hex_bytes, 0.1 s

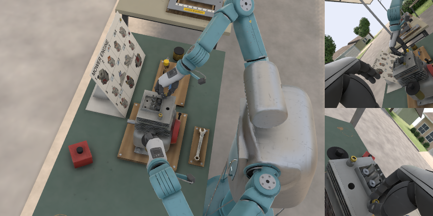R 117 1152 904, 0 100 1, -97 0 -23, 6, tips 15 36 124, 21 56 125, 4 59 126. L 62 1041 565, -8 94 33, 22 34 -91, 82, tips 15 2 125, 21 -96 126, 4 -96 125. Base. Camera 2169, 7 81 58, 100 -9 0

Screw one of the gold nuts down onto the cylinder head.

8058108017E8805A6BFFF800800800800800800800800800800800800800800800244800800800800800800800800800800800800
